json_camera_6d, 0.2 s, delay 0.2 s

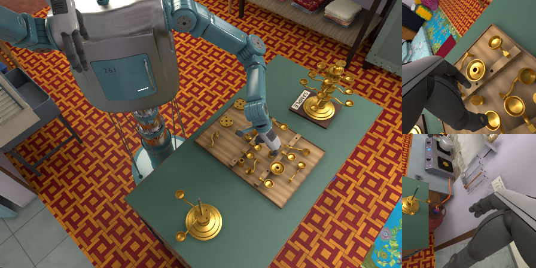R -299 -213 738, 7 54 84, 15 83 -54, 96, tips 15 -12 123, 21 106 124, 4 106 125. L 255 56 1148, -3 32 95, -78 -60 18, 37, tips 15 -11 124, 15 -82 125, 6 -44 74. Base. Camera 1939, -7 -54 -84
{"right": {"position": [-0.299, -0.213, 0.738], "rotation": [0.986, -0.163, 0.028, 0.152, 0.825, -0.544], "gripper": 0.096, "thumb": [0.015, -0.012, 0.123], "index": [0.021, 0.106, 0.124], "middle": [0.004, 0.106, 0.125]}, "left": {"position": [0.255, 0.056, 1.148], "rotation": [-0.620, 0.737, -0.270, -0.784, -0.595, 0.176], "gripper": 0.037, "thumb": [0.015, -0.011, 0.124], "index": [0.015, -0.082, 0.125], "middle": [0.006, -0.044, 0.074]}, "base": [0.000, 0.000, 0.000]}

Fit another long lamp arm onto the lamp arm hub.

{"right": {"position": [-0.299, -0.213, 0.738], "rotation": [0.986, -0.162, 0.029, 0.151, 0.825, -0.544], "gripper": 0.096, "thumb": [0.015, -0.012, 0.123], "index": [0.021, 0.106, 0.124], "middle": [0.004, 0.106, 0.125]}, "left": {"position": [0.365, 0.038, 1.172], "rotation": [-0.326, 0.828, -0.457, -0.928, -0.371, -0.010], "gripper": 0.036, "thumb": [0.015, -0.012, 0.124], "index": [0.015, -0.081, 0.125], "middle": [0.006, -0.044, 0.074]}, "base": [0.000, 0.000, 0.000]}
